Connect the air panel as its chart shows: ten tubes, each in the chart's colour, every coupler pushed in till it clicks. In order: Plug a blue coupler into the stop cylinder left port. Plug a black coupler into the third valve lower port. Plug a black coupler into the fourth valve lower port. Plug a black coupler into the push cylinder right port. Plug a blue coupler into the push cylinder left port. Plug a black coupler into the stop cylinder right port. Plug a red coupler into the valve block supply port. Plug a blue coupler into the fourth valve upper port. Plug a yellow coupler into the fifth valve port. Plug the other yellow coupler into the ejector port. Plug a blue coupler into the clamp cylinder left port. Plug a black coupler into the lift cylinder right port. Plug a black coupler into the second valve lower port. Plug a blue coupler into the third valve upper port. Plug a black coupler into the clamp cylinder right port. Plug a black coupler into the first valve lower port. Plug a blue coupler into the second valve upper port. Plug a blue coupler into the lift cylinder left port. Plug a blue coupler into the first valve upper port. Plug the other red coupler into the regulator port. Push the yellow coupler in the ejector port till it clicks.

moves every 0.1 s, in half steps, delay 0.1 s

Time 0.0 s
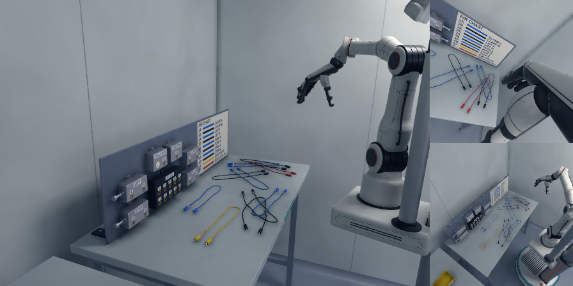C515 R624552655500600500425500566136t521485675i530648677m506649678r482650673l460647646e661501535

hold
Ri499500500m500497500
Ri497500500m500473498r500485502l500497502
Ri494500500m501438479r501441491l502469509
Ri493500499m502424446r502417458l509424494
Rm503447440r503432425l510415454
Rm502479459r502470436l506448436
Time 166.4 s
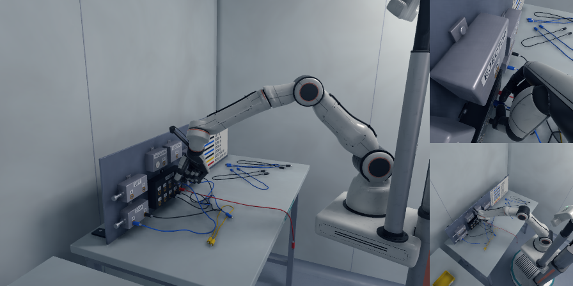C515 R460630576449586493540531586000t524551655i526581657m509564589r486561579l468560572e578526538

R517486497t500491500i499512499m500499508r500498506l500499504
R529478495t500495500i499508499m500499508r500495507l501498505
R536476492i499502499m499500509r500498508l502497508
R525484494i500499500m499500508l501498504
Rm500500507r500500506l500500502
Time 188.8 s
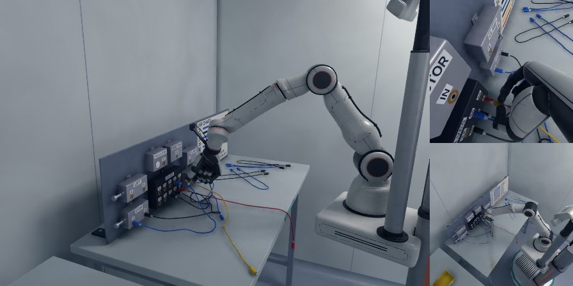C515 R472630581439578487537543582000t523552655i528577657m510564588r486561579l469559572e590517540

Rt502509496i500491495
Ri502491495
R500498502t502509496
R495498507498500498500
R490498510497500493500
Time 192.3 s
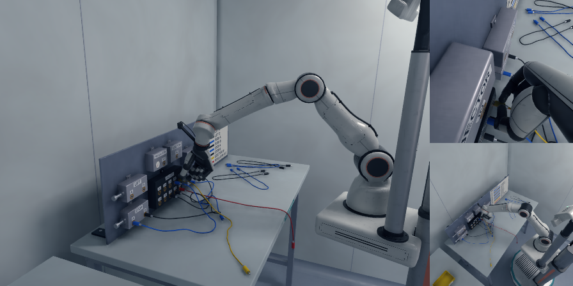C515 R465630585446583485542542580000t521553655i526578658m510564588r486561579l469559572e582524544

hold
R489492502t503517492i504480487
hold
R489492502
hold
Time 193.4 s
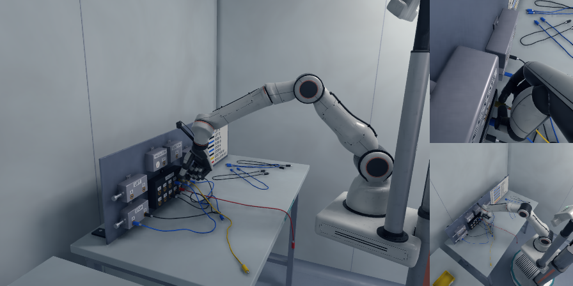C515 R464630586446583485542542580000t520552655i527579658m510564588r486561579l469559572e581525544

R504498499t500497500i500503500
R511494498t500494500i499506499m500499502r500499501l500499501
R519488497t502490500i498512498m500499508r500498506l501498505
R533480496t503494500i498509499m500497510r500498505l501496506
R542478493t503498500i499504500m499498510r500498509l501498507
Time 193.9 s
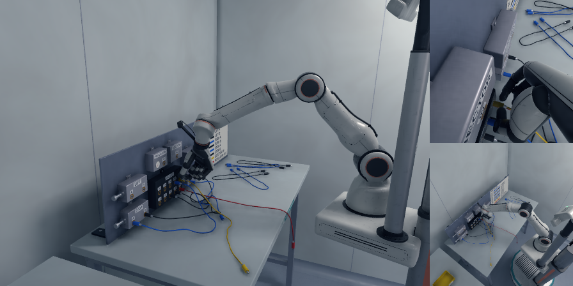C515 R466629586446583485542542580011t521543655i525589657m510563594r486559583l469557575e585522543

R531484495t502501500m499500508r500500506
R513494498m500501506r499500505l501500502
Rr500500503l501500502
Rm500500502r500500503l500500502
R504496499r500499502l500500503
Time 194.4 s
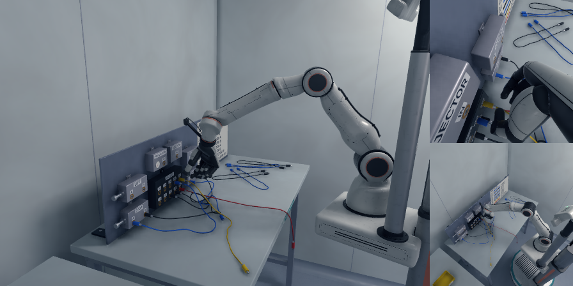C515 R471626585446583485542542580011t524543655i525591657m509562605r486558591l470556581e588519542

R515486495r500499502
R526478488l501500502
R534474478504494501500
R536476468506488501500
R532484457510480502500
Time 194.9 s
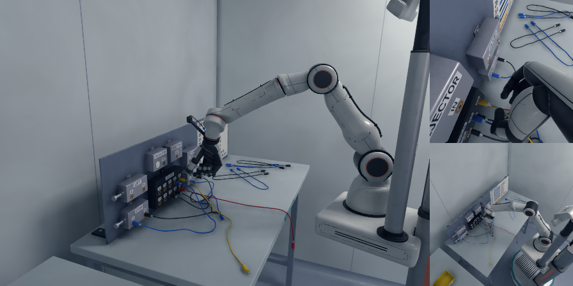C515 R476622581446583484539541583011t524543655i525590657m509561605r486557594l470556584e595514539

R525496448512470500500
R524504433516462501500
R525506423518454503500
R526506417517450505500
R529508416515448505500
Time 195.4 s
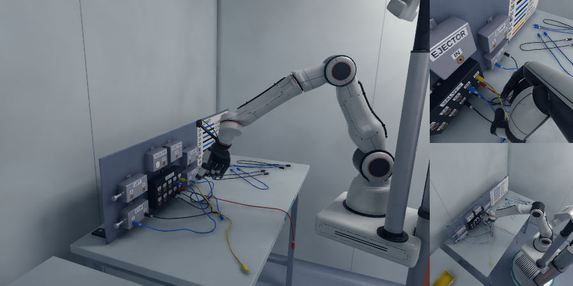C515 R483622563451585479507528596011t524543655i525590657m509561605r486557594l470556584e606507533

R529510414511446506500
R529512412509444506500
R529514414507444505500
R529516412503444507500
R529516414501444506500
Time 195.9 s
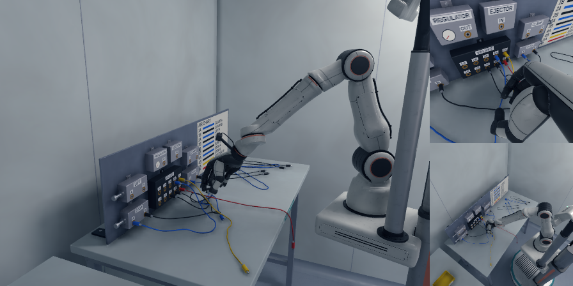C515 R491626538462586465456516588011t524543655i525590657m509561605r486557594l470556584e616504530

R529518412501442506500
R529518414501444508500
R529520412499444508500
R531520412498444510500
R532520410500444510500
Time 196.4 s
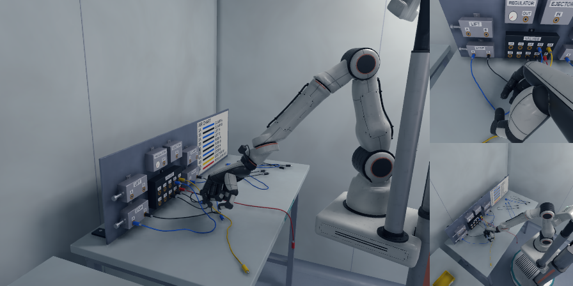C515 R500631513480585451416511554011t524543655i525590657m509561605r486557594l470556584e617504529

R531516412500444510500
R531516412500444510500
R531516414501444508500
R528512418501446506500
R525510427501450504500
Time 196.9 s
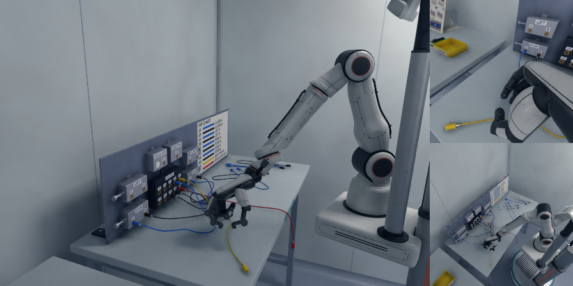C515 R510636488500586448400502504011t524543655i525590657m509561605r486557594l470556584e610506528

R523510439501458504500
R518510454500468502500
R512512464500476500500
R506518479500484500500
R504522490500492502500
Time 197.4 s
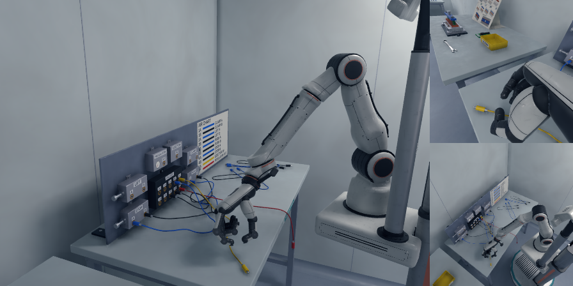C515 R516640473515587453404501471011t524543655i525590657m509561605r486557594l470556584e603509525

R503514496
R502504500498500500500
R500498502
hold
R502498498
